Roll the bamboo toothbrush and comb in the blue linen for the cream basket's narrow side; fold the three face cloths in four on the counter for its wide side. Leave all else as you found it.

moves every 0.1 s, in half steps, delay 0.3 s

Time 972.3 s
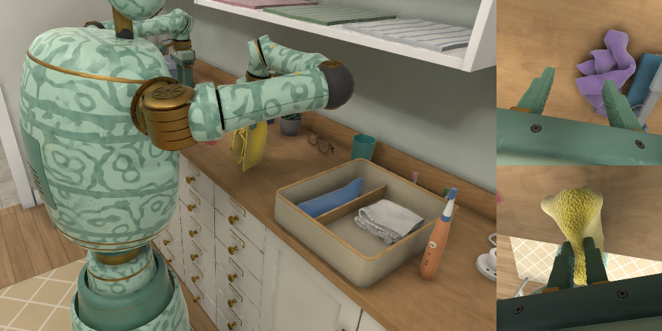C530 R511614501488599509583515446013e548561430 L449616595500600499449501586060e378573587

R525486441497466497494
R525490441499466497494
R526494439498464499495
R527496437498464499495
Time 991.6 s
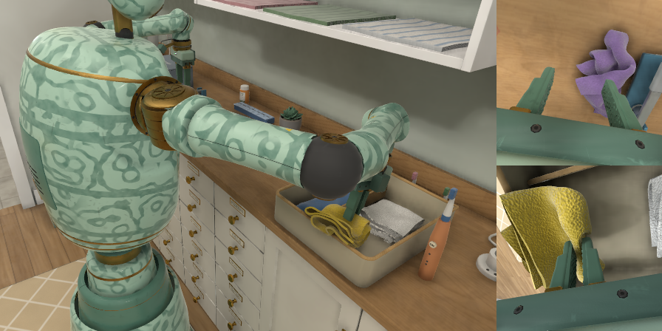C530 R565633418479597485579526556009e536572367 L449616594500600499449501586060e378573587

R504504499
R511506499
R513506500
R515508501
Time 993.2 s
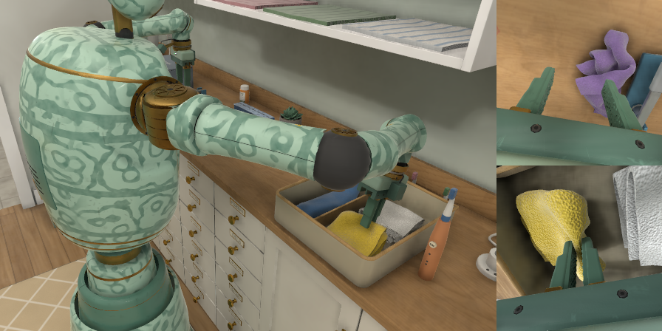C530 R577641420479597484579526556009e542574376 L449616594500600499449501586060e378573587

R508516507
R506516506
R505514504
R503512503
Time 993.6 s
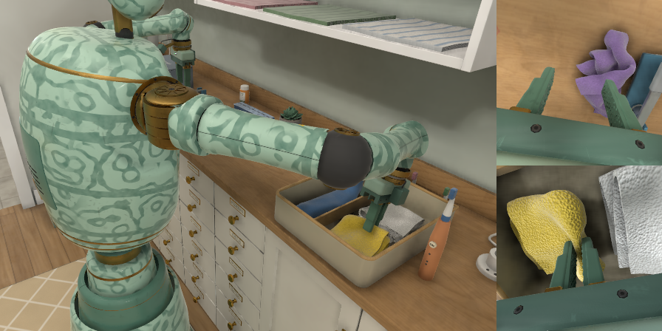C530 R580644422479597484579526556009e543575380 L449616594500600499449501586060e378573587

R501508503
hold
hold
hold
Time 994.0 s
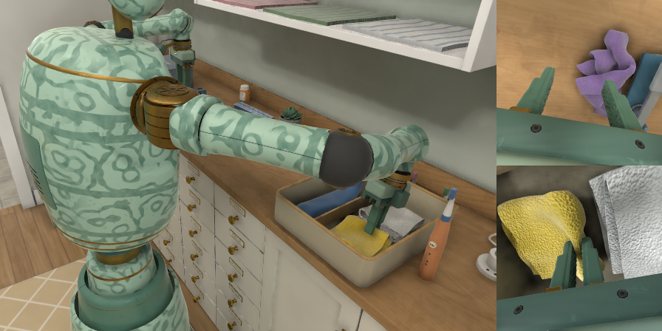C530 R581647423479597484579526556009e544576381 L449616594500600499449501586060e378573587

hold
hold
R501502498
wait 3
R495494496500500500521
R491484495500500500525
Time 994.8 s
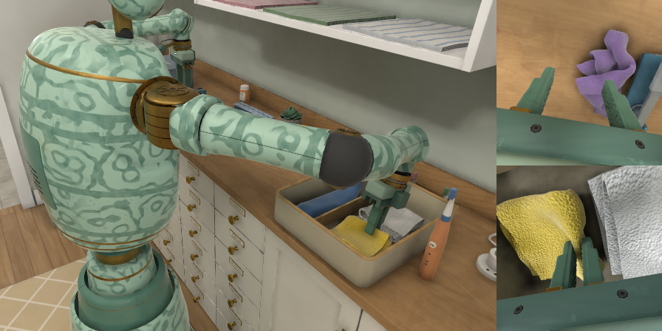C530 R581647423479597484579526556009e544576381 L449616594500600499449501586060e378573587

R495478496
R498474499
R501472503
R503472503
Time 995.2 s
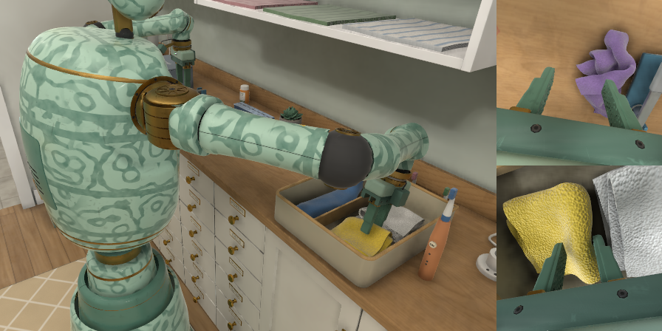C530 R580644422479597484579526556034e543575379 L449616594500600499449501586060e378573587

R505472504
R506470506502500501503
R499468510508502502500
R488466511511502506500
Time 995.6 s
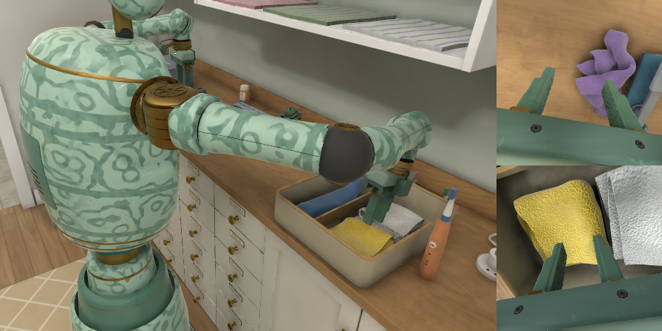C530 R581637423479597484579526556034e543572379 L449616594500600499449501586060e378573587

R482462511515502507500
R481460513517502507503
R480464517517504507500
R479470519518504510500
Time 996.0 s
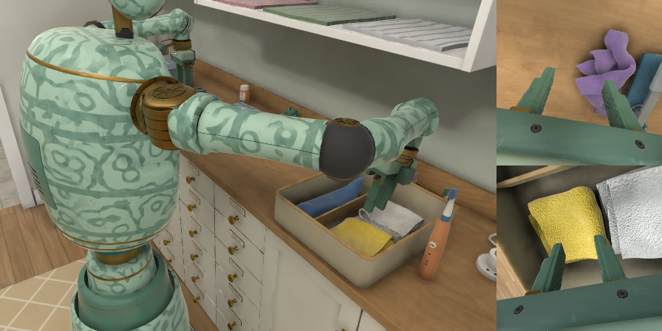C530 R580630425477597490579525557037e543571379 L449616594500600499449501586060e378573587

R474474521520504511500
R471480524522504511500
R467484529524504512500
R466484533525504512503
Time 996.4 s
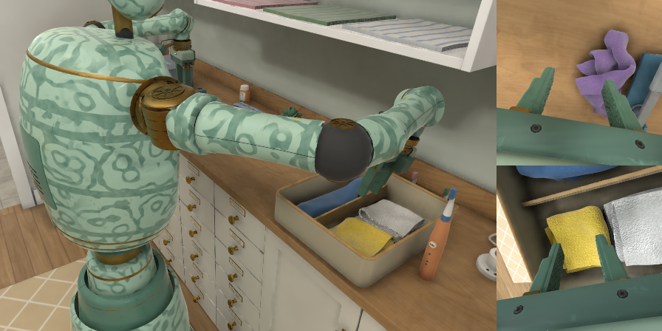C530 R575622429470595506579521558040e540570374 L449616594500600499449501586060e378573587

R462484538529504514500
R459484541531506514500
R456486545531506514500
R453486548533506515500
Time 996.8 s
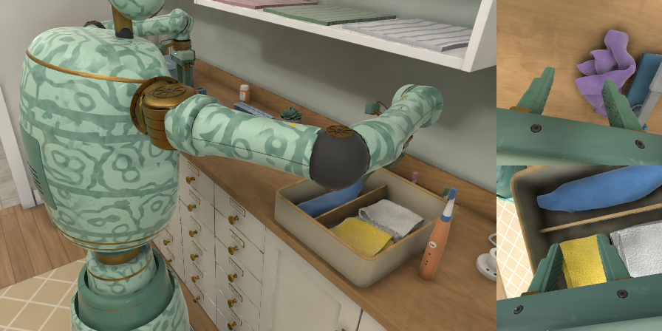C530 R567618437462589525579517559043e538571371 L449616594500600499449501586060e378573587

R449486553533506515500
R449488555533506515503
R446490556533506515500
R444494556532506517500
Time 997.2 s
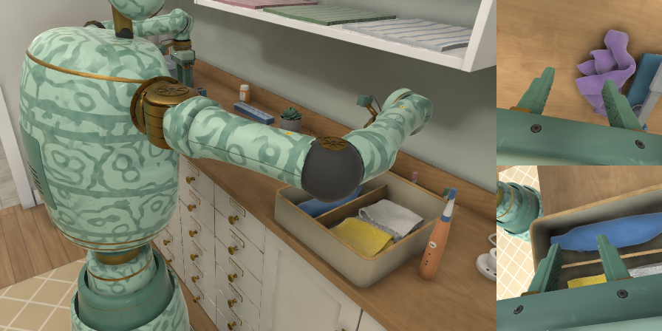C530 R557614448455576546580512559043e536574367 L449616594500600499449501586060e378573587

R444496556532506517500
R444498557531506514500
R444498557528506511500
R444498557526504511500
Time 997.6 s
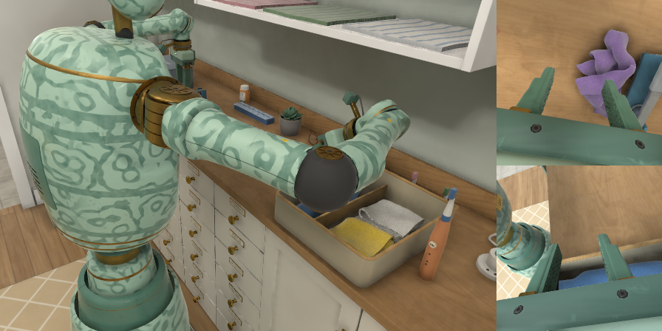C530 R547612459450560562581508558046e534576365 L449616594500600499449501586060e378573587

R446500556525504512500
R447504552524504512500
R450504549520504509500e510510514
R453504548518504508500e512512516
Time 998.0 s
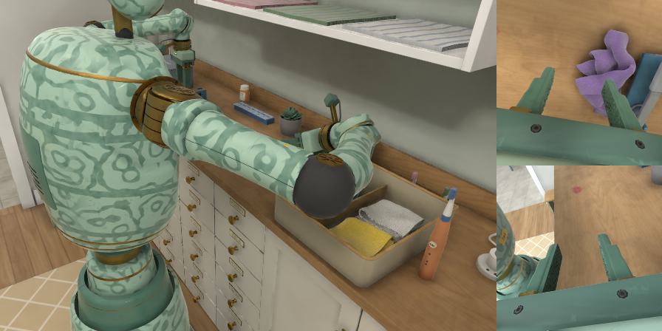C530 R533611473447539576583503556046e534580365 L449616594500600499449501586060e378573587

R457504543518504508500e511516518
R457506541517504507500
R462506538515504507500
R466506535513502506500
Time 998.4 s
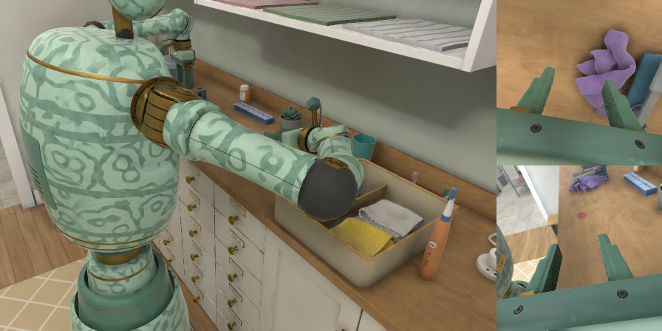C530 R523611483448524582584501554046e537583369 L449616594500600499449501586060e378573587

R479504520510502503500
hold
hold
hold
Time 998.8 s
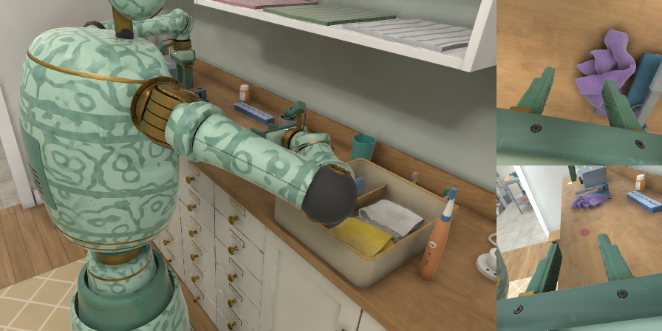C530 R516612490448515584585500552046e539589373 L449616595500600499449501586060e378573587

L504506506502494501500
L511510512503486503496
L514514515503482505500
L515516518503480503497
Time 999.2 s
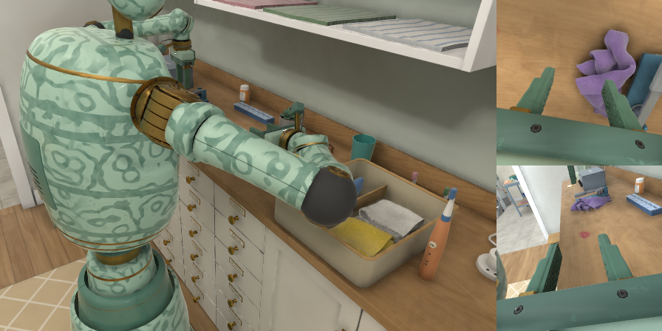C530 R516612490449514585586500552046e538589373 L449616595500600499448501586060e378573587

R498502499 L517518520503478503500
L519520521504474506497
L520522523506472506500
L519524525506470506496
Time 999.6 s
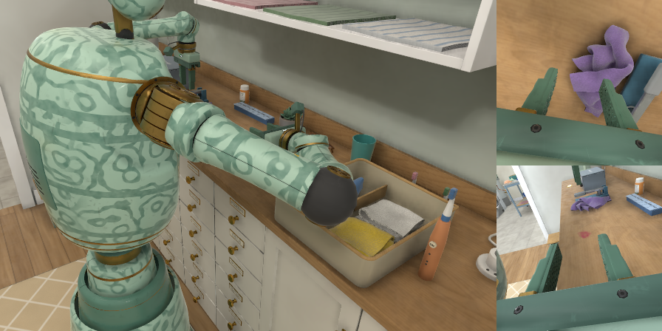C530 R516612490449514585586500552046e538589373 L453619599496600501435497576053e384574588

L519528525506466506500
L521530526506464506496
L521532526506464506500
L519532525506466506500
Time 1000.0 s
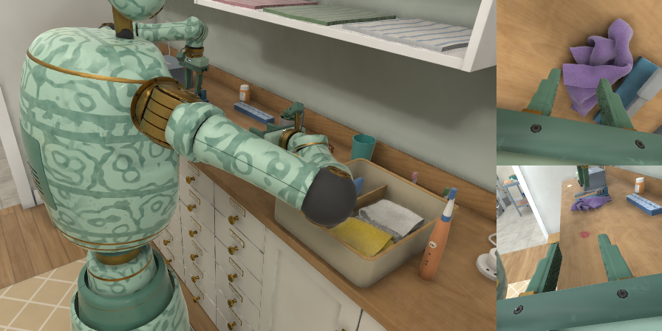C530 R516612490449514585586500552046e538589373 L457624604490599504420490559046e392575590

L516532522506468508500
L513532519503468509496
L512530516504470508500
L510528516503474505500
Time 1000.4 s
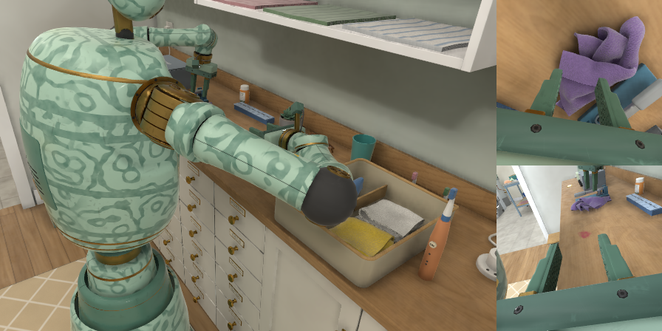C530 R516612490449514585586500552046e538589373 L462631610483599505408483535042e401577590

L508526513503478505500
L507524511503480505500
L506522508503482505500
L504520508501484504500
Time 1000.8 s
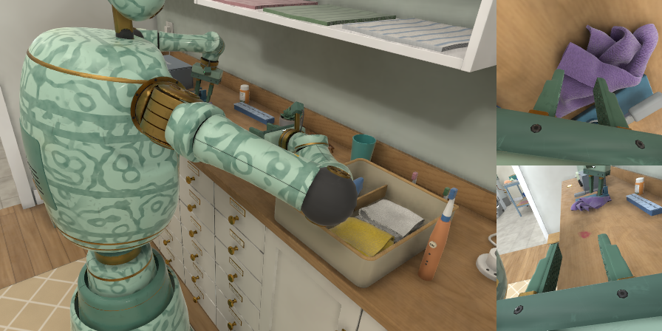C530 R516612490449514585586500552046e538589373 L464637613477597502404477515038e408578590

hold
hold
hold
L502510501501500503500
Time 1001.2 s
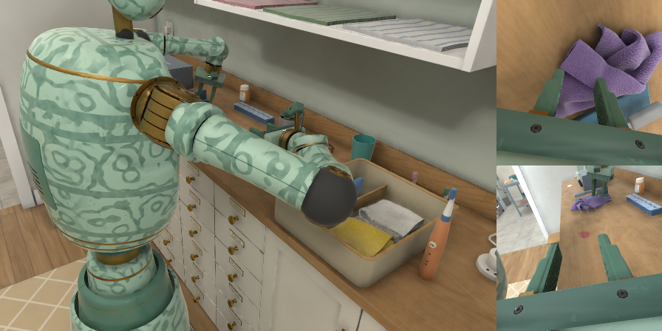C530 R516612490449514585586500552046e538589373 L465640615474597500404474504038e413580590

L502522501501500509500
L503530499500500513500
L503532499500500513500
L501530498501500511500
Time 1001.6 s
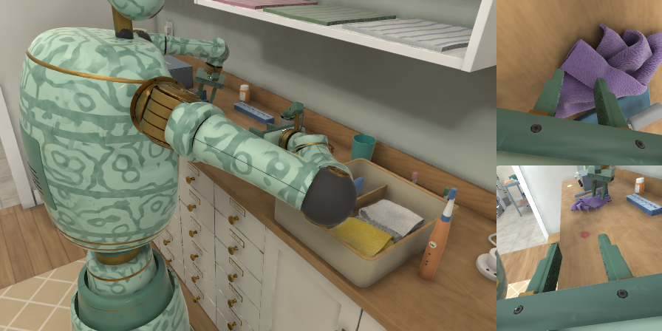C530 R516612490449514585586500552046e538589373 L465642615471596500404471504038e415581589

L501524498501500509500
L500514500
hold
L498502499500500500497
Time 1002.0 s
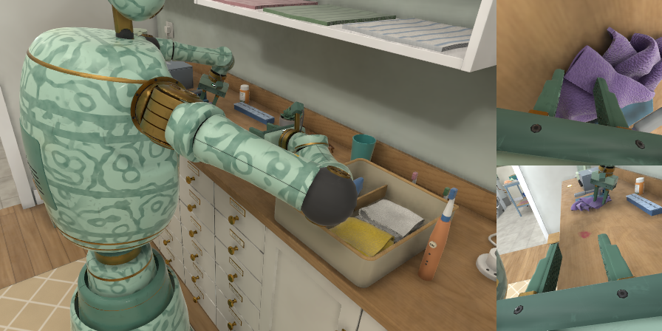C530 R516612490449514585586500552046e538589373 L466648615464593500407464504038e420583588

L500500500500500500496
hold
L500502500500500500503
hold
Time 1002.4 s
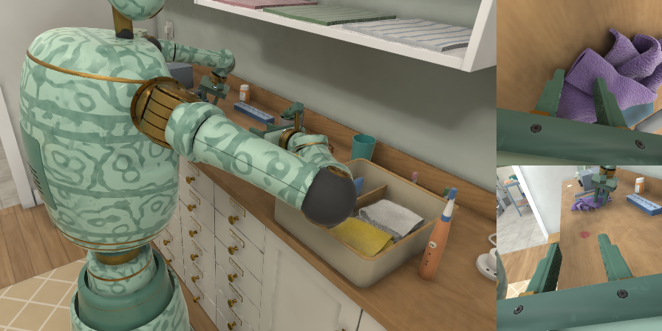C530 R516612490449514585586500552046e538589373 L466649615463593500407463504034e421584588

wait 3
L500504500
L500508500
L498510499
L498510499
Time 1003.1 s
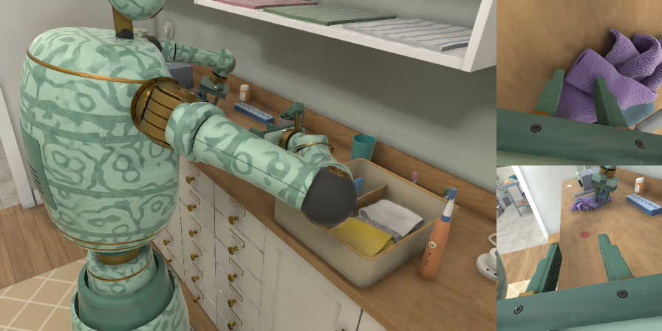C530 R516612490449514585586500552046e538589373 L466649615462593500407462504037e422584588

L500508500
L500506500
L500502500
hold
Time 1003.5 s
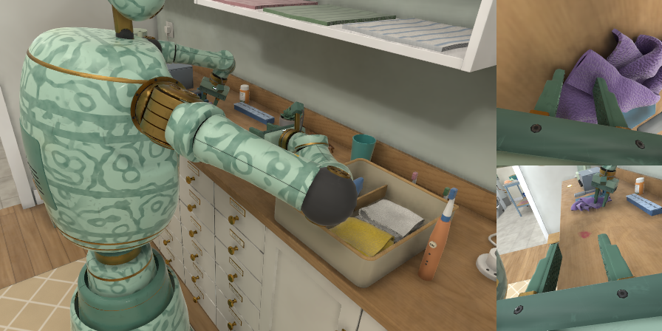C530 R516612490449514585586500552046e538589373 L466650615462593500407462504037e422585587

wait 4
L500498500502502501500
L500494500504502501495
L498496499503502503500
L496500501500500506497
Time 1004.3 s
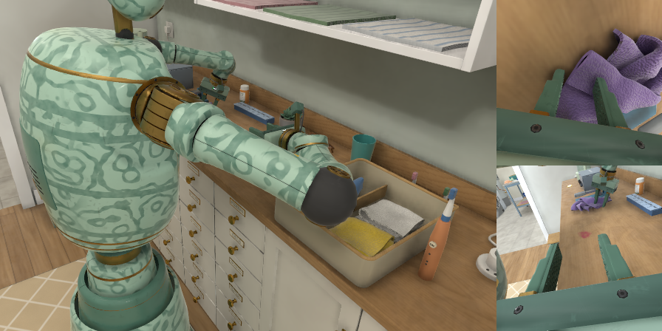C530 R516612490449514585586500552046e538589373 L466650615462593501407462504037e422584587

L496502501499500508500
L496502499501500509497
L494502498502500507500
L494502500500500506500
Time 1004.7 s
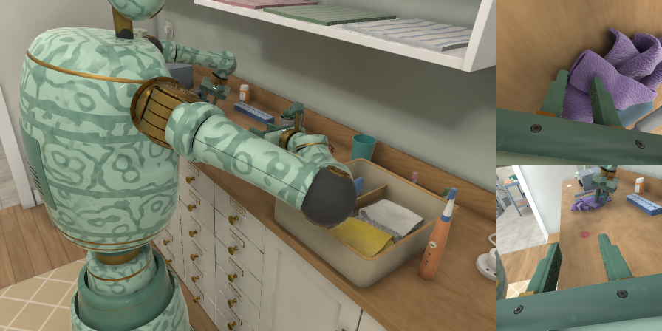C530 R516612490449514585586500552046e538589373 L465649615458591502409458504029e423584587

hold
hold
hold
L500502500499500489496
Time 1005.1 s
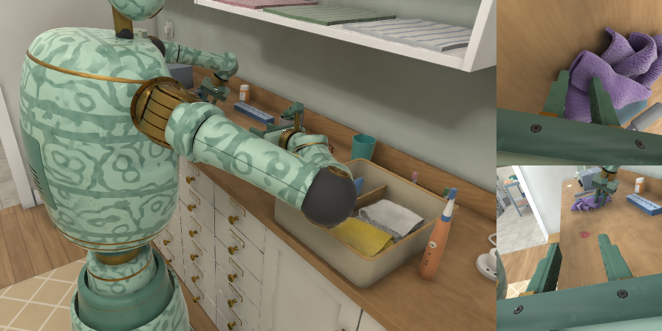C530 R516612490449514585586500552046e538589373 L464649615454589502411454504026e425584587

L497504501500500481490
L493504502500500475496
L496504501498500472500
L496502501497500470497
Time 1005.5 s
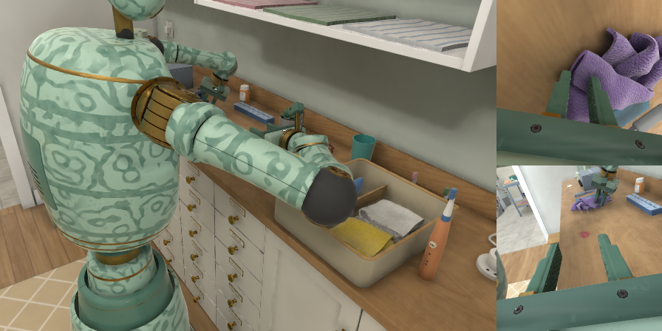C530 R516612490449514585585500552046e538589373 L465649615459591502409459504016e423584587

L496502499497500470492
L496502501497500470500
L496500501498500472503
L497500501499500483500
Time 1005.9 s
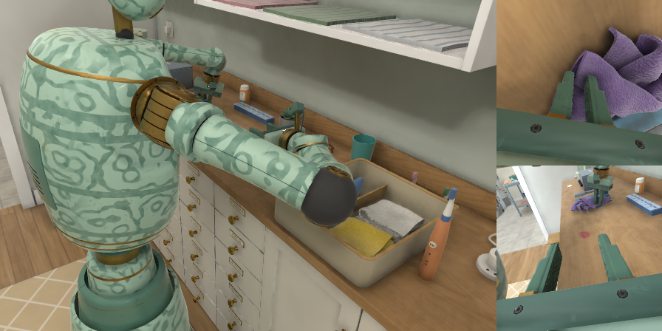C530 R516612490449514585585500552046e538589373 L464650615482598501402482505010e407584590

hold
hold
hold
hold
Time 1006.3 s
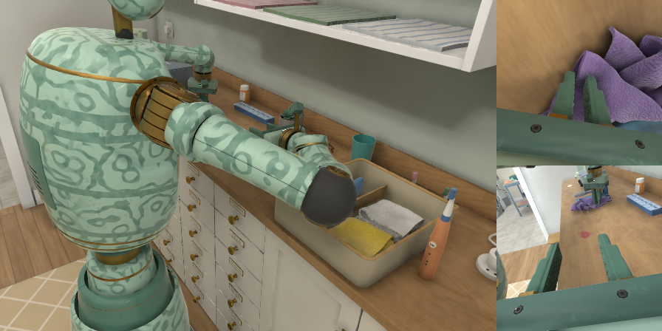C530 R516612490449514585586500552046e538589373 L463649615495600500400495505013e400584590

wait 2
L499502497499500496500
L498504499500500487500
L497506501499498483500
L500506500500500481500
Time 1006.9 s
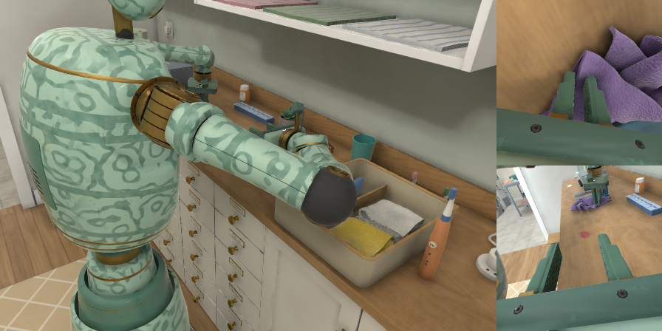C530 R516612490449514585585500552046e538589373 L463650615495600500400495505013e400584590

L500504500501500485500
L500506500
hold
L500508500
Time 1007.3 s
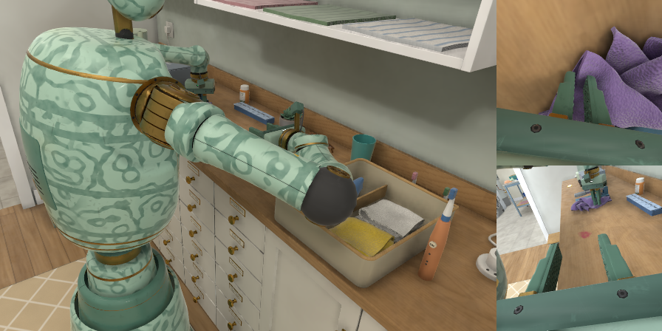C530 R516612490449514585585500552046e538589373 L463650615507600500400507505013e393585589

L500508500
L500508500
L500502500
hold
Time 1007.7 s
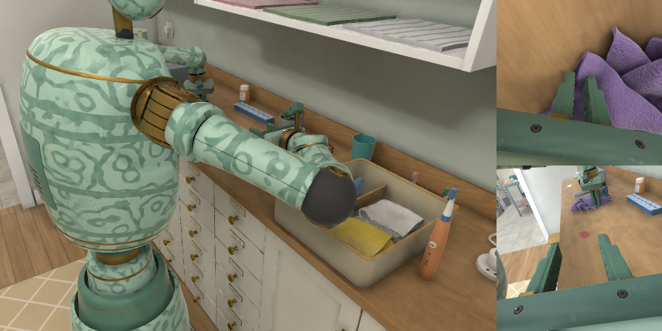C530 R516612490449514585586500552046e538589373 L463651615509600500400509505013e393585589

hold
hold
hold
hold
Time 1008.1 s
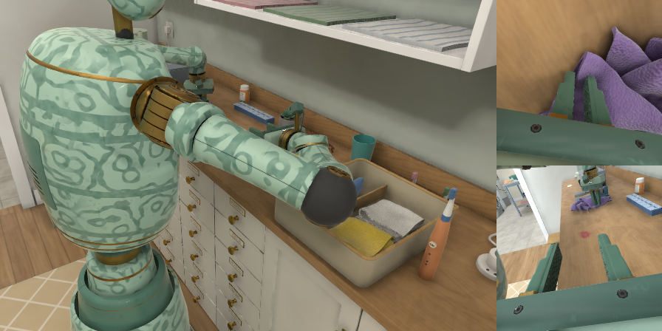C530 R516612490449514585585500552046e538589373 L463651615508600500400508505013e393585589

L498504499500500500496
L496506499
L496506501500500500497
L496506501500500500497
L496506501
L496506501500500500497
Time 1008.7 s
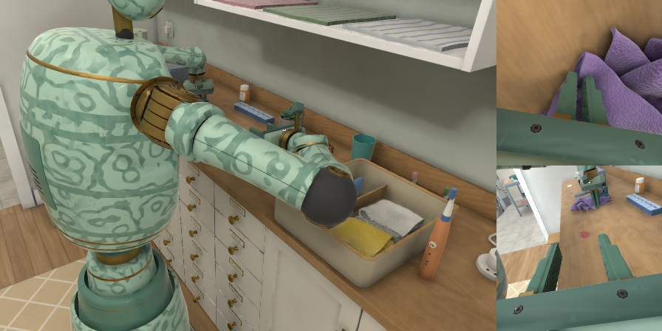C530 R516612490449514585586500552046e538589373 L463651615508600500400508505006e392585589

hold
hold
L498508499500500500504
hold
